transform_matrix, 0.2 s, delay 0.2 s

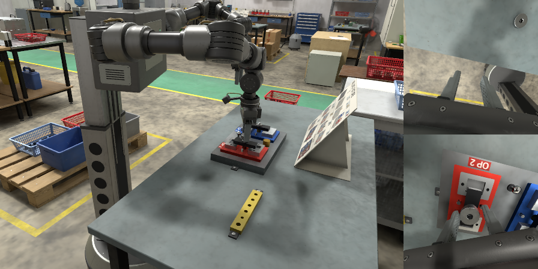R 523 -128 947, 0 0 -100, -14 99 0, 46. L 459 431 1001, 0 0 -100, -31 -95 0, 40. Base. Camera 513 -1127 1422, -14 89 -44, 98 17 3
right matrix: -0.991 -0.136 -0.003 0.523 -0.136 0.991 -0.004 -0.128 0.003 -0.004 -1.000 0.947; gripper: 0.046
left matrix: 0.950 -0.311 0.001 0.459 -0.311 -0.950 -0.002 0.431 0.001 0.001 -1.000 1.001; gripper: 0.040
base: 0.000 0.000 0.000

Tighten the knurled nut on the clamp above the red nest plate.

right matrix: -0.629 -0.777 0.001 0.524 -0.777 0.629 -0.005 -0.130 0.003 -0.004 -1.000 0.947
left matrix: 0.950 -0.311 0.001 0.459 -0.311 -0.950 -0.001 0.431 0.002 0.000 -1.000 1.001
base: 0.000 0.000 -0.001
